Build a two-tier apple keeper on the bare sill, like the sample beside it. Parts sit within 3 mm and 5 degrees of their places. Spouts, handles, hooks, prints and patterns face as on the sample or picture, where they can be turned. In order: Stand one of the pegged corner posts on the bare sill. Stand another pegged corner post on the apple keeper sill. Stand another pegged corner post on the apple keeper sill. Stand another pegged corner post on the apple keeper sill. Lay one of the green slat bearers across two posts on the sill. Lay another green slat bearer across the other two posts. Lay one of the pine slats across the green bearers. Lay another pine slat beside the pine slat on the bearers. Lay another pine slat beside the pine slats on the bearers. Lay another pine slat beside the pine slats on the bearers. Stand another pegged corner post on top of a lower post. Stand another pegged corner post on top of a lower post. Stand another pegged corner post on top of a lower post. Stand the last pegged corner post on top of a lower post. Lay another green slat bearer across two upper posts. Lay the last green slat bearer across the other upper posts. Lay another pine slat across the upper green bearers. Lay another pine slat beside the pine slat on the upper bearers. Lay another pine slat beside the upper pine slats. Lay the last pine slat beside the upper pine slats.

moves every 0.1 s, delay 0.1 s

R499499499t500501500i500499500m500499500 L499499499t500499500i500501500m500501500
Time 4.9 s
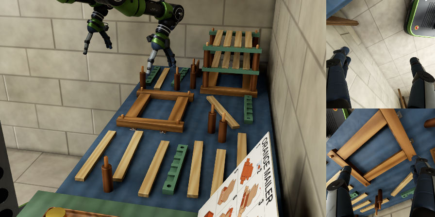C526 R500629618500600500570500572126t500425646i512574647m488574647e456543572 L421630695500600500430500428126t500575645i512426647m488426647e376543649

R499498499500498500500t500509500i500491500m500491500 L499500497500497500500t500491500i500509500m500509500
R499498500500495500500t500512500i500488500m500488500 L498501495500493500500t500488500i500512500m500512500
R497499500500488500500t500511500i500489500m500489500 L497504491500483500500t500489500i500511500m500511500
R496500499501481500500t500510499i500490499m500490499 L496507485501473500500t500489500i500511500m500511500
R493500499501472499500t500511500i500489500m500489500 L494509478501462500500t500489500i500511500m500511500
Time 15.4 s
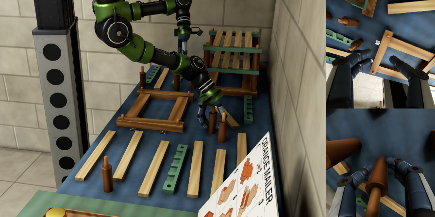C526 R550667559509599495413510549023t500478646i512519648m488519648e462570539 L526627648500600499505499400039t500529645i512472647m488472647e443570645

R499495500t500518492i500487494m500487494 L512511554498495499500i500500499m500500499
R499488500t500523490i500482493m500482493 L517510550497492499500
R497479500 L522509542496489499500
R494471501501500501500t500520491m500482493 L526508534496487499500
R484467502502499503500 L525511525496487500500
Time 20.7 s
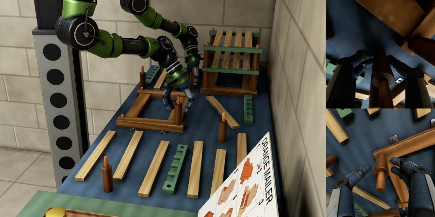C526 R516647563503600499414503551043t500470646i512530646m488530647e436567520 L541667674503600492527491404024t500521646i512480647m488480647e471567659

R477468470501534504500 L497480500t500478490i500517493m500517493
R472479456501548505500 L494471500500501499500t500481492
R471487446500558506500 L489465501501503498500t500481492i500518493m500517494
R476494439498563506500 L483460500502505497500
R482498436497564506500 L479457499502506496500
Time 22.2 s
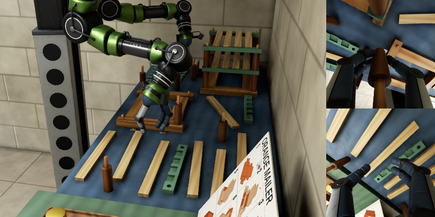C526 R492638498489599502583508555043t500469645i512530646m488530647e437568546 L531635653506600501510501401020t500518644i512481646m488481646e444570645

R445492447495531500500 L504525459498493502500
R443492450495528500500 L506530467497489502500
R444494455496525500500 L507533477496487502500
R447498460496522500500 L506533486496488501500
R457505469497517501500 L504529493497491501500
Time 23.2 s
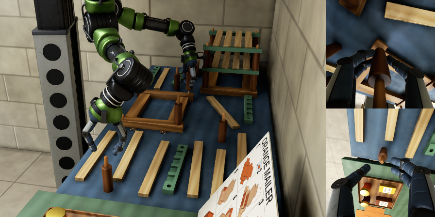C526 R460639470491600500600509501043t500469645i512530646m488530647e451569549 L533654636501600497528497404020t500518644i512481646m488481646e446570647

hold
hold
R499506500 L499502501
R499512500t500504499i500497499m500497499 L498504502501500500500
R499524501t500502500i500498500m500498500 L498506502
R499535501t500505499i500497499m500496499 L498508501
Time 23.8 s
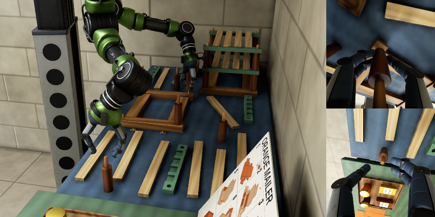C526 R460641470491600500600509501042t500470645i512529646m488529646e451569549 L533655636502600498528497404020t500518644i512481646m488481646e447570647

R499546501t500500501i500499501m500499501 L499511501
R499552500t500504500i500498500m500497500 L499514500
R499550500t500499501i500500501m500501501 L500516500
R500543500t500499500 L498520500
R500531501m500501500 L498522501
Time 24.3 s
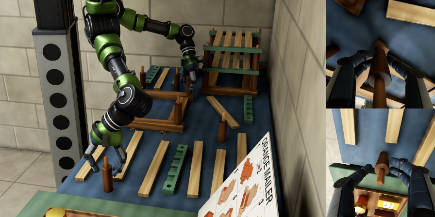C526 R460658470491600500600509501035t500474645i512527646m488526646e453570544 L533659637502600498528498404020t500518644i512481646m488481646e448570647

R500520501 L499521501t500482493i500519493
L499519501t500481492i500517494
R501504501
L499514501
L499509501
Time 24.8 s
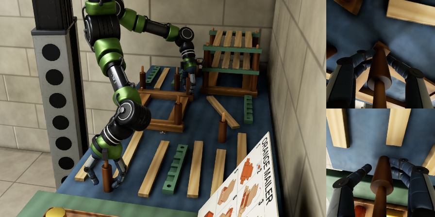C526 R459667470491600500600509501038t500472645i512527647m488527647e455570540 L533661637502600499528498404019t500518644i512481645m488482646e450570647

L499506501
L499503501
L499502501
hold
hold
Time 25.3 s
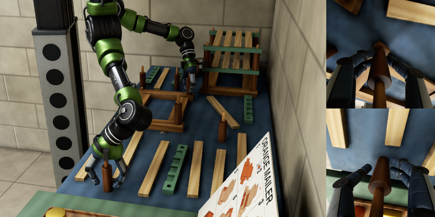C526 R460667470491600500600509501038t500472645i512527647m488527647e455570540 L533661637502600498528498404020t500518644i512481646m488482646e449571647

hold
hold
hold
R500500501
hold
R501500501
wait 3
Rt500504500i500495500m500496500 L499502501t500485494i500513496m500512496
R499501501t500505500m500495500 Lt500495498i500504499m500504499
Ri500494500m500495500 Lt500501500i500499500m500499500
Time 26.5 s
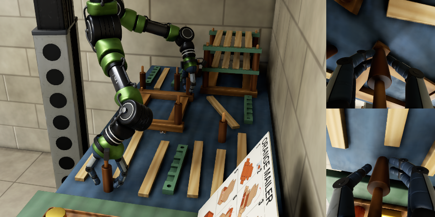C526 R460667471491600500600509501035t500473645i512525647m488526647e455570540 L533661637502600498528498404020t500518644i512481646m488481646e449570647

Rt500505500i500494500m500495500 L499501501t500502500i500498500m500498500
Rt500505500i500494500m500495500 L499498501t500503500i500497500m500497500
Rt500505500i500494500m500495500 L499493501t500503500i500496500m500496500
R500499500t500499500i500499500m500498500 L499485500t500509501i500492500m500491500
Rt500508497i500494497m500494498 L499476500
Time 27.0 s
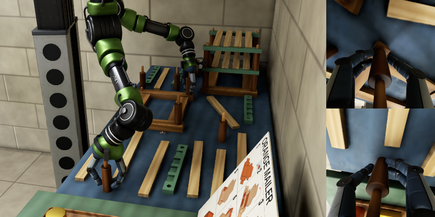C526 R460668471491600500600509501023t500478646i512519647m488520647e455570540 L533660637502600498528498404029t500523644i512476646m488477646e448570647

R499494500t500517493i500487495m500488496 L499468500
R500488501t500523490i500483493m500484494 L498463500500501500500
R502481504m500484494 L496462501501506499500t500502500
R507476510500499499500i500483493m500483493 L492465501501512498500
R516477521501498499500 L488472502502521497500
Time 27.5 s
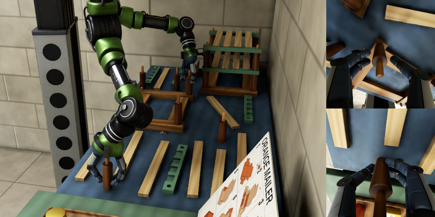C526 R461664471491600500600509501020t500481644i512518646m488519646e453570543 L533647637502600499525498403043t500530645i512470646m488470646e443570646

R525481533502498499500 L484481504502528496500
R535488546503497499500 L480491507503536495500
R541495555504497499500 L478498509504542494500
R543501563505496499500 L478504512506547494500
R542506568505496499500 L479509515507550494500
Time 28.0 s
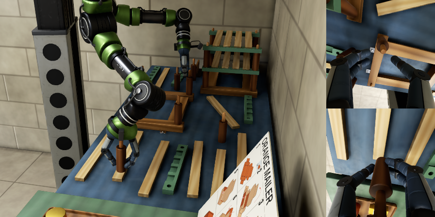C526 R471658484492600502600508505020t500481644i512518646m488519646e448569548 L527641639508600500486501401044t500531645i512470646m488470646e440570646

R537508572505496498500 L480513519508551494500
R531509575505496497500 L482515520509552495500
R520507577504496496500 L484515521509552496500
R510504577503496495500 L486513521510553497500
R497499574502497495500 L488510521511553498500
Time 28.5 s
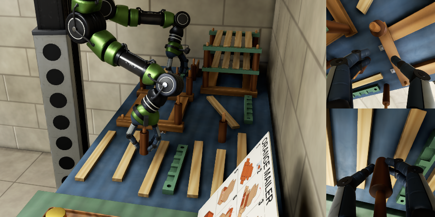C526 R487661516494600507599505512020t500481644i512518646m488519646e435568544 L519646647519598502421516441044t500531645i512470646m488470646e439570645

R488494569501499495500 L490507521511552499500
R481491563500500496500 L492502521511552501500
R477489557500501497500 L494498521511552504500
R475489552500502498500 L497491522511552506500
R474488549499503499500 L500485523511551509500
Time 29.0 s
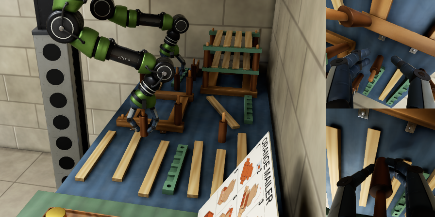C526 R483658542499600505599500513020t500481644i512518646m488519646e423564531 L516648656520598502403520512044t500531645i512470646m488470646e439570646

R473488547499504500500 L504479523510549511500
R472488546499504500500 L506476523508546513500
R471488545499505501500 L508476521507540514500
R470490544499505502500 L509478520505534514500
R470492542499505503500t500519492m500482493 L509485517504527513500
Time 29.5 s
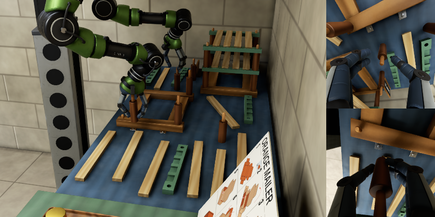C526 R473654560500600503600499509020t500481644i512518646m488519646e425563516 L518641664508600504425504566044t500531645i512470646m488470646e441570646

R471495539499505503500 L507493514503521511500
R475501533499505503500 L505501509502514508500
R480506526499504502500 L503506506501508505500
R487509517 L501507503
R492508509 L500506502
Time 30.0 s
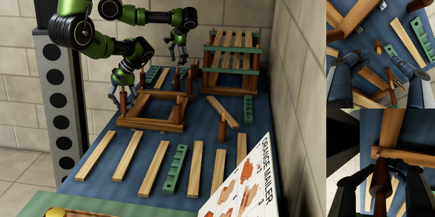C526 R463652574497600500600503503020t500481644i512518646m488519646e437564509 L520638670495600507448492585044t500531645i512470646m488470646e447570647

R496506504
hold
hold
hold
hold
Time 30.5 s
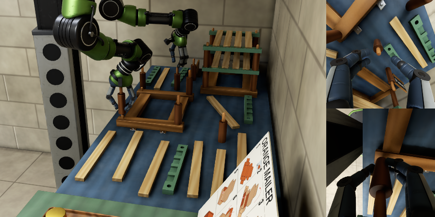C526 R461655577497600500600503502020t500481644i512518646m488519646e439565509 L521639670495600507449491585044t500531645i512470646m488470646e448570647

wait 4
R499501499499500500500 L499505499500501499500t500499500i500501500m500501500
R499503500498500500500 L499512499t500493499i500505500m500505500
R500505500497500500500 L499524500t500498500i500501500m500501500
R500507500 L500535500t500492498i500506499m500506499
R500510500 L500545500t500501501i500499501m500500501
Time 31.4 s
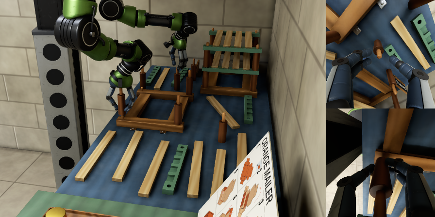C526 R461656576497600498600503502020t500481644i512518646m488519646e440565511 L521646670496600507449491586037t500527644i512473646m488473646e449570647

R500514500 L499551500
R499517500 L499549500i500498501m500498501
R499520499 L499543500m500499500
R499521499 L499531500t500501500
R499520499 L499520499
